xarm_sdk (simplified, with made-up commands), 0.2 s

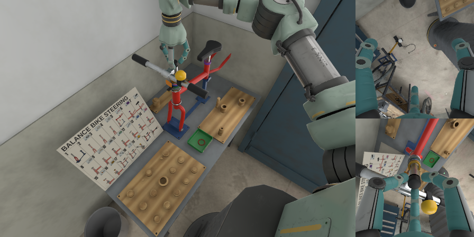R 588 -403 452, 0 0 -100, -100 9 1, 29, tips 0 -22 146, 20 11 146, -20 11 147. L 408 349 594, 0 0 -100, 0 -100 0, 142, tips 0 82 147, 71 -41 147, -71 -41 147. Base. Camera 246 47 897, 34 -45 -82, -82 -57 -3
right.set_servo_cartesian([588.2, -403.5, 452.0, 179.7, 0.1, -95.1])
right.set_gripper_position(176)
right.move_thumb(0.0, -22.4, 146.3)
right.move_index(20.0, 11.4, 146.5)
right.move_middle(-19.6, 11.5, 146.7)
left.set_servo_cartesian([408.4, 349.2, 593.7, -180.0, 0.1, 0.0])
left.set_gripper_position(850)
left.move_thumb(0.0, 82.0, 146.6)
left.move_index(71.1, -41.0, 146.5)
left.move_middle(-71.1, -41.0, 146.5)
base.move(0.0, 0.0, 0.0)

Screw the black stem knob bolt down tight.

right.set_servo_cartesian([588.7, -402.7, 451.7, 179.9, 0.2, -61.8])
right.move_thumb(0.0, -22.5, 146.2)
right.move_index(19.6, 11.0, 146.4)
right.move_middle(-18.8, 10.9, 146.8)
left.set_servo_cartesian([408.5, 349.3, 593.7, -179.9, 0.1, 0.0])
base.move(-0.1, -0.1, 0.0)
